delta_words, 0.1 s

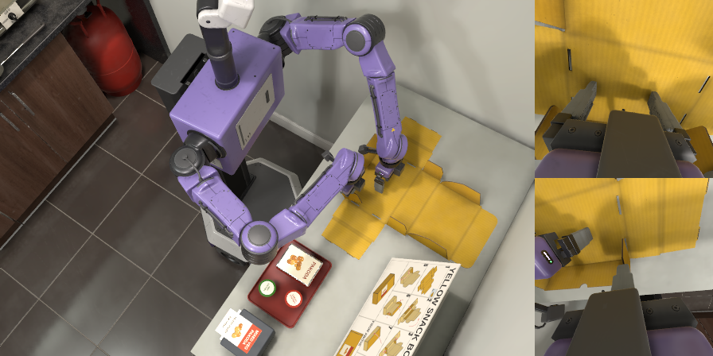R 148 1437 582, 11 99 6, -59 11 -80, 0. L 280 1515 651, 7 100 -5, -59 0 -81, 94. Base. Camera 1531, -7 91 40, 100 8 0

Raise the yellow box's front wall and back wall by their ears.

R right 27 down 18 near 21 tipaway 0 L left 1 down 12 tipaway 0 open 1 B500500500
